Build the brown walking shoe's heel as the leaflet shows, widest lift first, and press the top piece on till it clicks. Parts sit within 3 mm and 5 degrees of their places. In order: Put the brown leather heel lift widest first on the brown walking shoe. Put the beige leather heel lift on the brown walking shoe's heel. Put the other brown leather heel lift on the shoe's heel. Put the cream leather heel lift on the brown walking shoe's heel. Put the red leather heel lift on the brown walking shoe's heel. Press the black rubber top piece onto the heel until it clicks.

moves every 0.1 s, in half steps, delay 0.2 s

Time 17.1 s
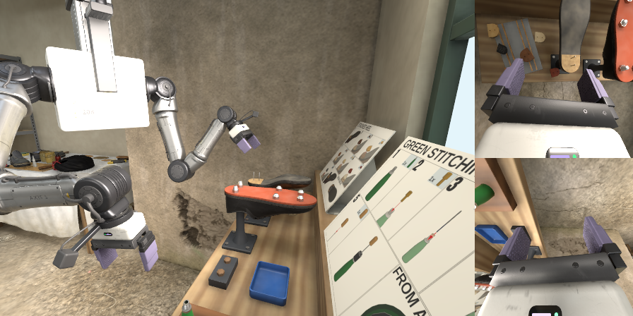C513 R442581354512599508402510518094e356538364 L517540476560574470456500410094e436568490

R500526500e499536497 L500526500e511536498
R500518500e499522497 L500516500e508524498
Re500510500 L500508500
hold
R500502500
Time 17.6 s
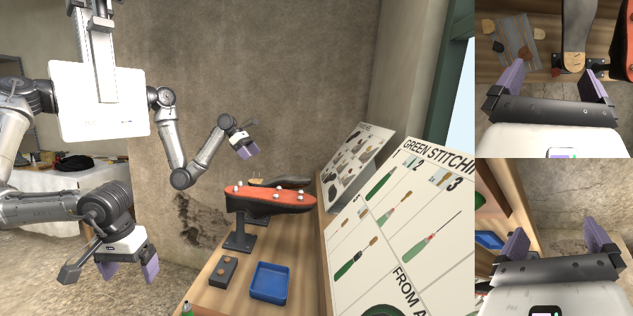C513 R442587354512599508402510518094e356545363 L517546476560574470456500410094e438575489

hold
hold
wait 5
L509516504500506500479e493500493
L521532509500516500500e491502489
L530552516499526497500
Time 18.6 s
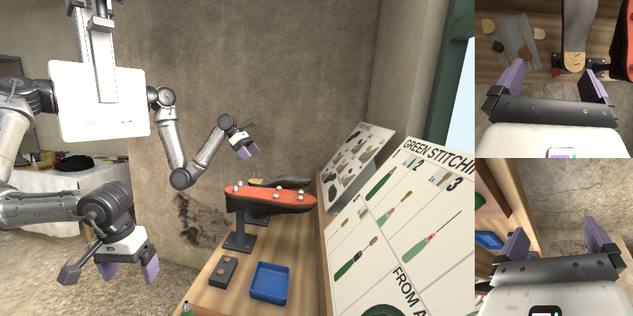C513 R442587354512599508402510518094e356545364 L517546476560574470455500411094e437575489

L537564520499530497500
L541572525498534499500
L542572523498536499500
L542572523498536499500e516504566
L542572523498536499500e522500572
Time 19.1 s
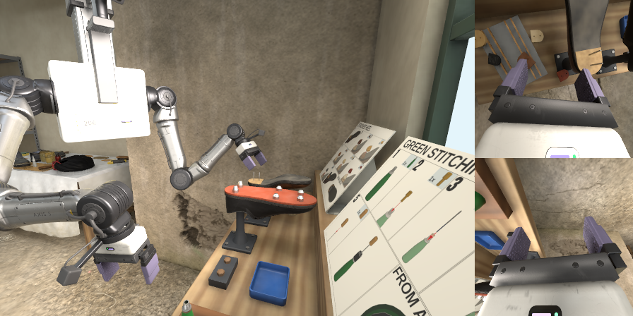C513 R442587354512599508402510518094e356545364 L526562480551574455434500425074e438577497

L543574526501536498500e528496567
L541572525499536497500e531490554
L540572522498534499500
L539568521498532499500
L534560521500530500500
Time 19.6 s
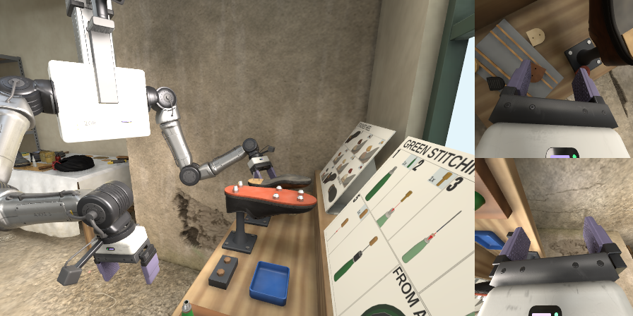C513 R442587354512599508402510518094e356545364 L536580486535573441414500450073e445575512

L528550519500524500500
L520536513500518500500
L512524508500512500500
L505512503
hold
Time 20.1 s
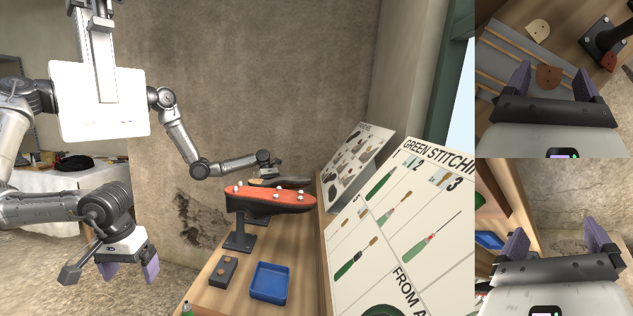C513 R442587354512599508402510518094e356545364 L544593490521572434405500470073e454571518

hold
hold
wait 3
L502514494499500497500
L503528488
L503534485
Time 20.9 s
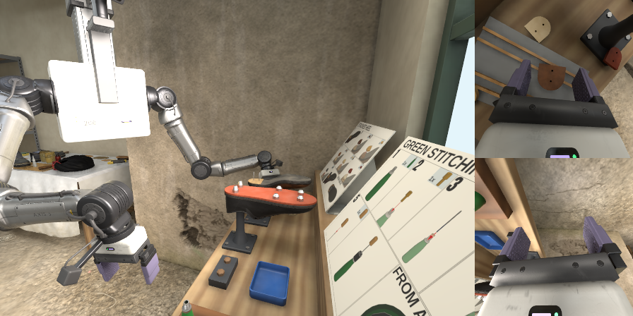C513 R442587354512599508402510518094e356545364 L544595491520572434404500471073e454571518

L503530488
L504522493498498499500
L502514497
hold
hold
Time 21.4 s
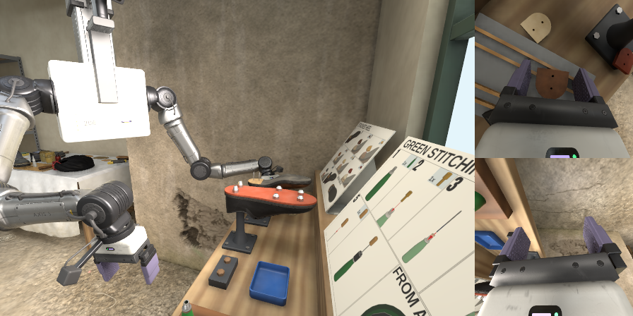C513 R442587354512599508402510518094e356545364 L545602488521571433404501470073e454571516

L500502500500500500460
L500502500500500500460
L500502500500500500460
L500500500500500500460
L500500500500500500460
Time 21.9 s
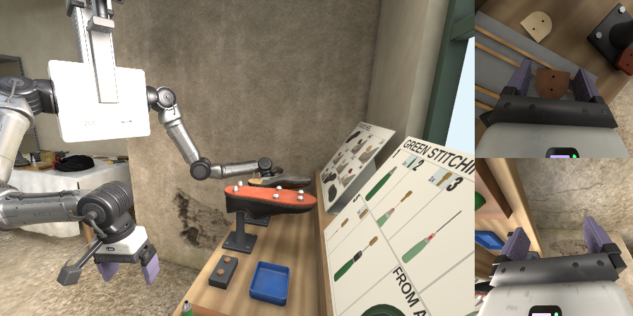C513 R442587354512599508402510518094e356545364 L545603488521571433405501470064e454571516

L500500500500500500490
L500500500500500500490
L500500500500500500490
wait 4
L498476496500496500500
L494452491500492500500
L484430480500480500500
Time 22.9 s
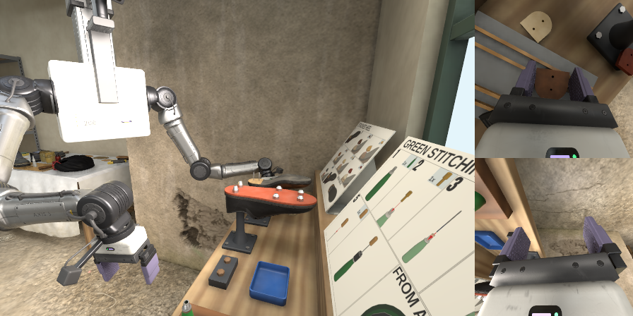C513 R442587354512599508402510518094e356545364 L545601488522571433405501469058e453572516

L477420470500470500500
L471414464500464500500
L471412464500462500500
L473410465500462500500
L474412463499462502500
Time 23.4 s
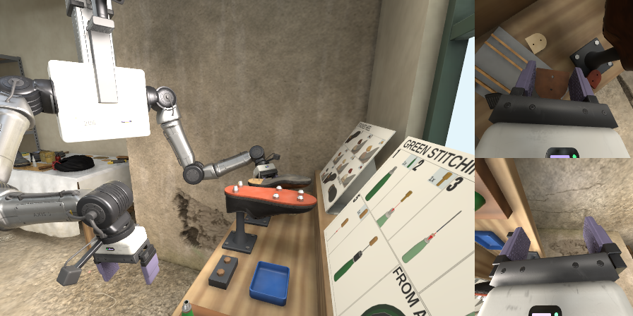C513 R442587354512599508402510518094e356545364 L539581481539571442416501446058e445575507

L472416462499462502500
L471418461500462500500
L472424459500464500500
L471430457500464500500e490486418
L471444449500462500500e475476390
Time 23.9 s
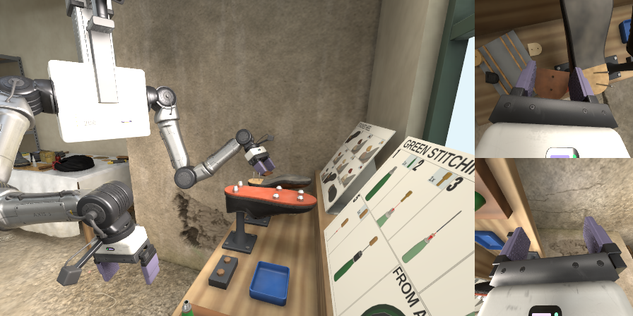C513 R442587354512599508402510518094e356545364 L532559471556571458439501421058e441575490

L470458444499462502500e459466374
L470480441499468502500e449468396
L473498446500474500500e448480434
L483514464503482499500e462498477
L492522483e477508506
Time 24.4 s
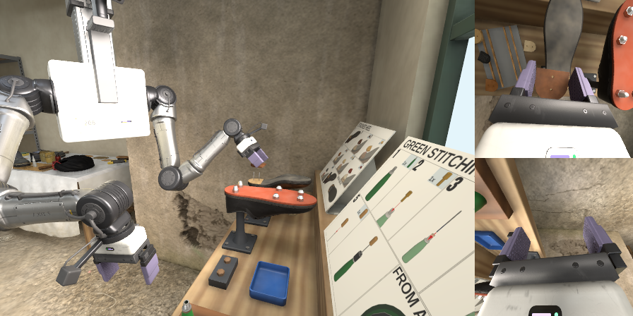C513 R442587354512599508402510518094e356545364 L524550458565571475465500406058e431568465

L499518494500498500500e491508513
hold
L500500500
hold
hold
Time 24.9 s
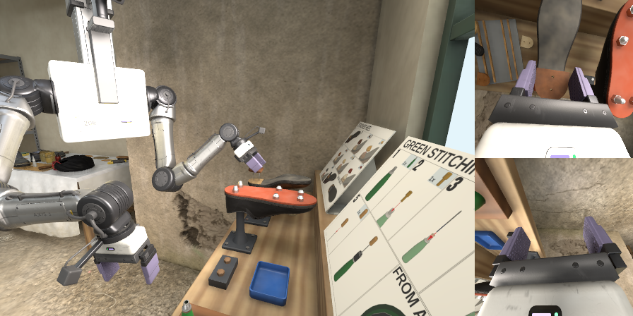C513 R442587354512599508402510518094e356546364 L523553455566572478469500405058e428570466

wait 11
L500502500
L501508498
L503512499501500503500
L500512500e502508516
L500510500500500500500e500510522
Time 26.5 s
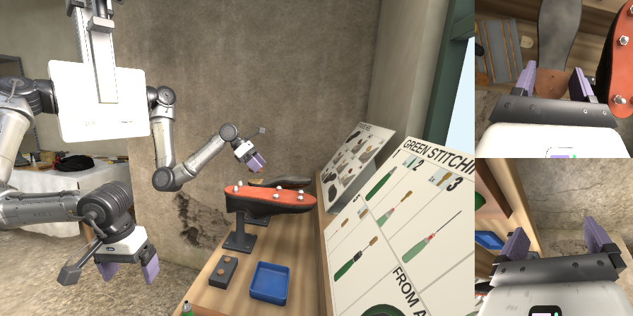C513 R442587354512599508402510518094e356546364 L523554455566572478469500405058e427570467

L500512500
L500512500
L500512500
L500512500
L500512500e499508516
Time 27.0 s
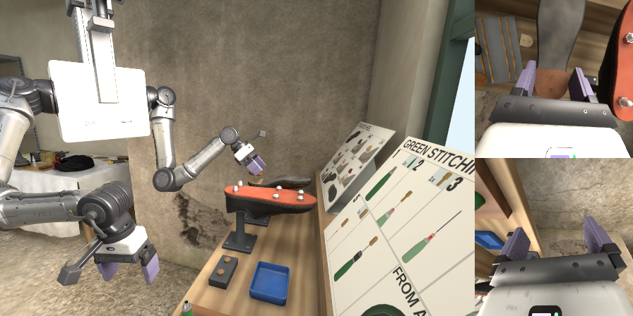C513 R442587354512599508402510518094e356545364 L524557455566572478469500405058e427571470

L500512500e500510522
L500510500e499506516
L500510500
L500512500
L500512500
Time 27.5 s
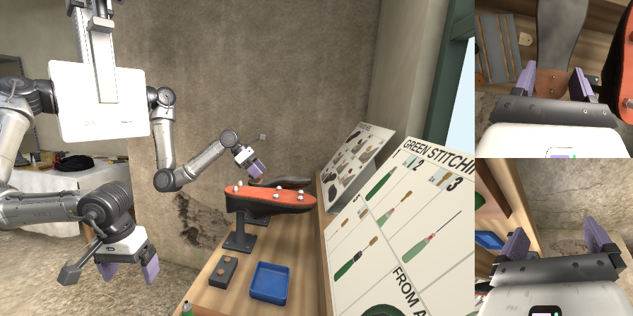C513 R442587354512599508402510518094e356545364 L524560455566572478469500405058e426573473

L500512500
L500512500
L500512500
L500508500500500500510
L500504500500500500509
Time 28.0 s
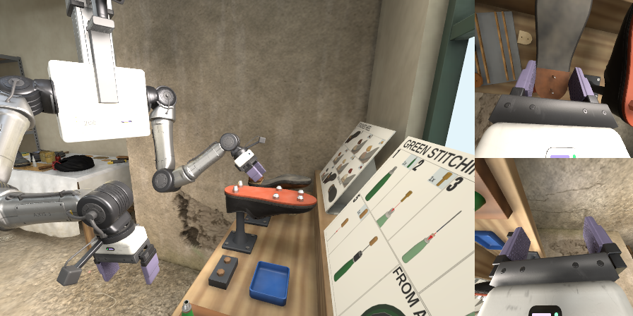C513 R442587354512599508402510518094e356545364 L524563455566572478469500405058e424573474

hold
hold
hold
hold
hold
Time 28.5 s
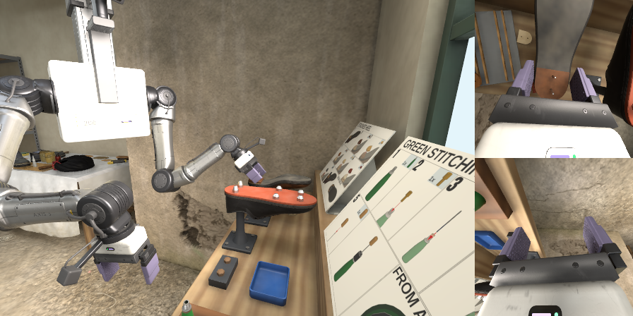C513 R442587354512599508402510518094e356545364 L524564455566572478469500405067e424573474

hold
L503478502500500500492
L510460507497500501500
L539460524493500500500e550486483
L569478541487500501500e564480480
L586494555484498502500e570472475
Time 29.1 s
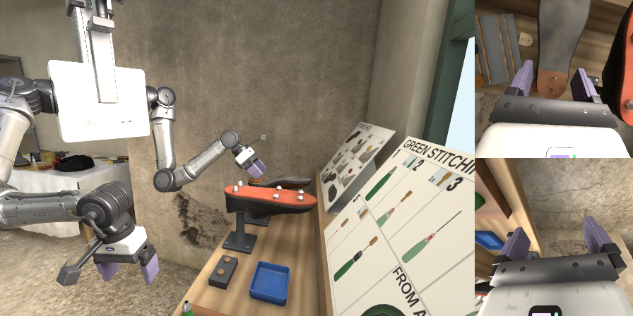C513 R442587354512599508402510518094e356545364 L527558457566572477469498405062e429572472

L588502559483498501500e571466473
L585512559483498501500e572466483
L583518563486498500500e573466488
L578528567488500499500e568474510
L571534569488500499500e563486535
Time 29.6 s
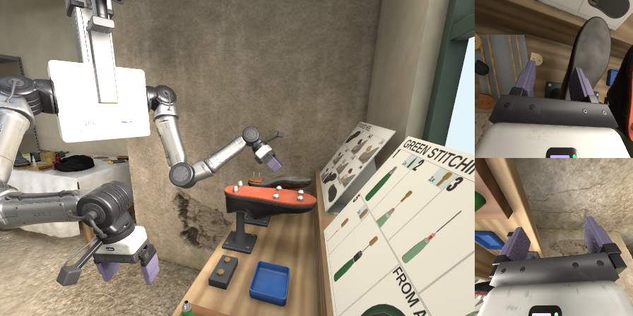C513 R442587354512599508402510518094e356545364 L549559472565568467470484406059e448564467

L565542572490498501500e554496553
L560550576493498500500e547500560
L553558576494498501500e543502562
L548562576496500499500
L544564575497500501500
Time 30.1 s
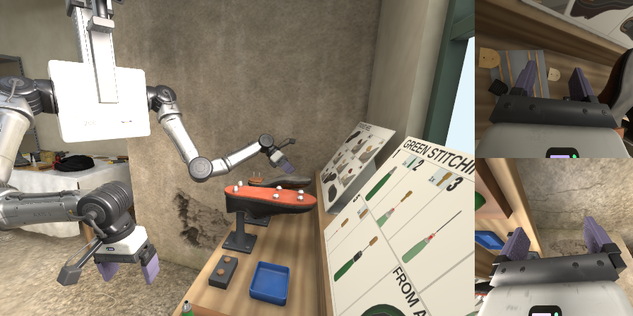C513 R442587354512599508402510518094e356545364 L566571490565565462470476408059e462562479

L543566577
L538568576498498499500
L535566574498498499500
L532560564
L527550554500500500500
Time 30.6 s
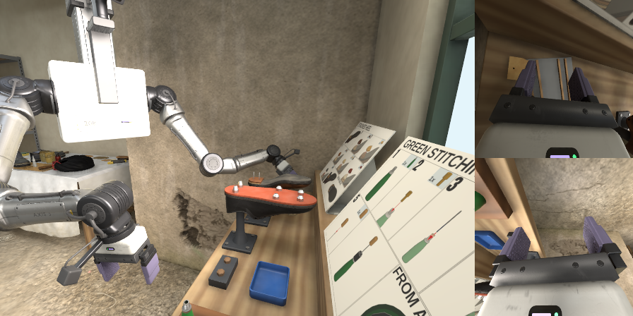C513 R442587354512599508402510518094e356546364 L576587509565564460470473408059e471560495

L519536539
L511524527
L504512512
hold
hold
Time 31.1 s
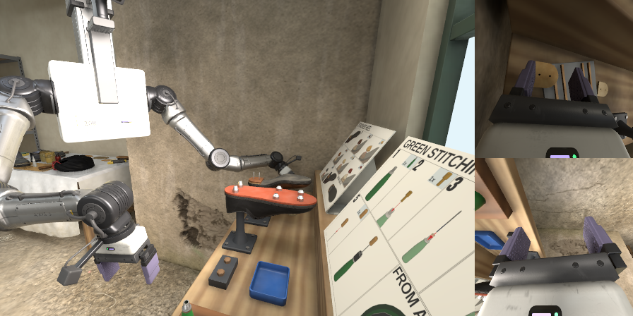C513 R442587354512599508402510518094e356546364 L581595518565564460470473409059e476557505

L500502500
hold
hold
hold
L506514499
L511528495
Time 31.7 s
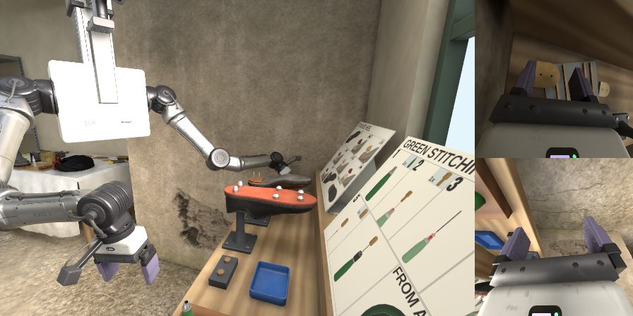C513 R442587354512599508402510518094e356546364 L581595518565564460470473408059e476557505

L511532495498500499500
L509528497
L506522499
L503514499
hold
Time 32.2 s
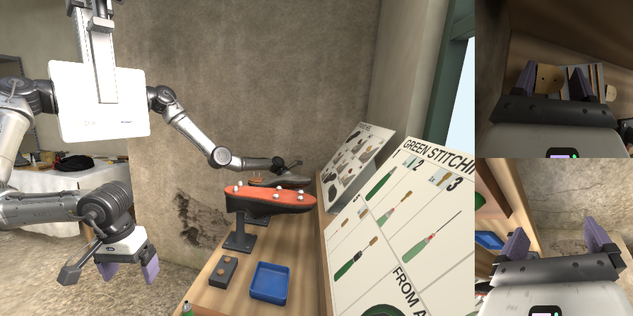C513 R442587354512599508402510518094e356546364 L583602517566563459470472409059e479555507

L500502500
hold
L500502500500500500460
L500502500500500500460
L500502500500500500460
L500500500500500500460
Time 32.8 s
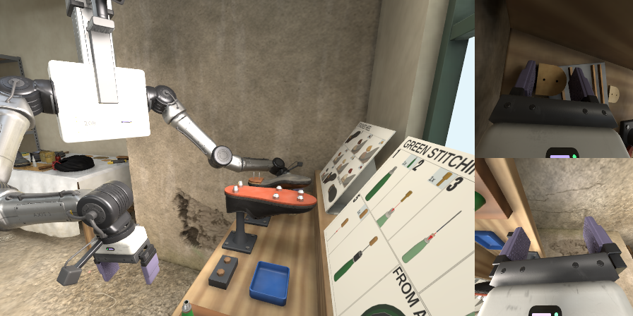C513 R442587354512599508402510518094e356546364 L583603517566563459470472409054e479555508

L500500500500500500490
L500500500500500500490
L500500500500500500490
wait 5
L494480494500504500500
L487460487503510499500
L472452469504520498500
L458454455503530495500
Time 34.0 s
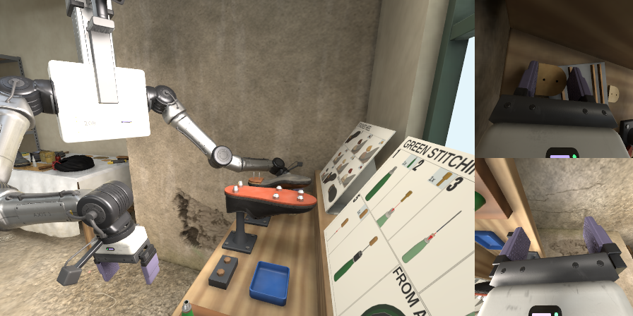C513 R442587354512599508402510518094e356546364 L583601517565563458469473409052e477556506

L449456447503536495500
L447454446505536496500
L450454445505536496500
L450454445503538495500
L447454446503538495500e477514494
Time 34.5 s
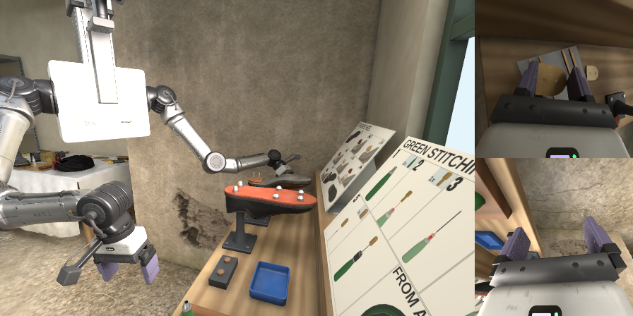C513 R442587354512599508402510518094e356546364 L571589505555564446445478419052e470562499

L447452446505538496500
L447454446505538496500
L449454447503538495500
L448454448503538495500
L448454448505538496500
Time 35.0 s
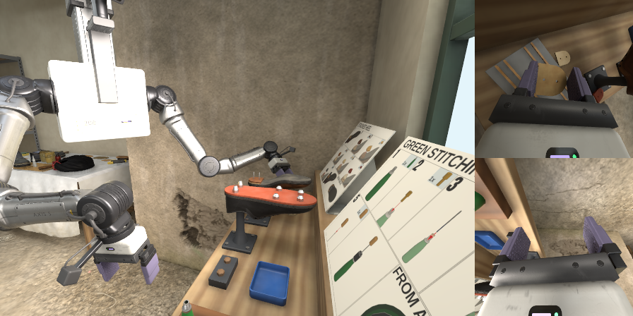C513 R442587354512599508402510518094e356545364 L558577491537565433421484441052e465565497

L446454447505538496500e493506500
L448452448505538496500e493508522
L447454450505538496500e495508540
L448454451505538496500e499504548
L447456450503538495500e505500549
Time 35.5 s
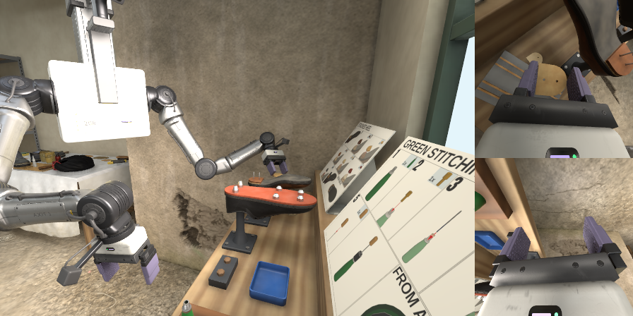C513 R442587354512599508402510518094e356545364 L543563477515567428405491472052e463567500

L447458450503538495500e510496550
L446460452503536495500e514492550
L447464453503536495500e518486548
L447472453502536497500e521482548
L450480452502536497500e522480546
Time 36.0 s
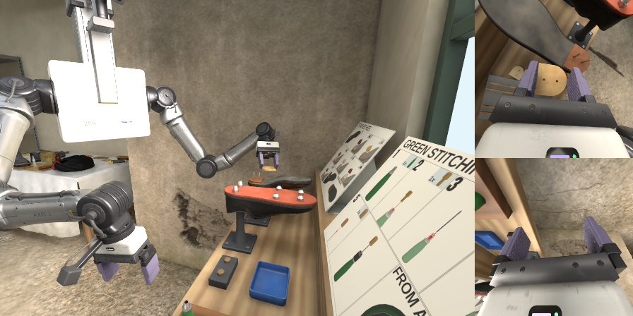C513 R442587354512599508402510518094e356545364 L530554465497570429400496500052e465565512

L455494460501532496500e518484541
L462504467501528496500e512488532
L474510478499520497500e508490524
L484510484498512499500e506492521
hold
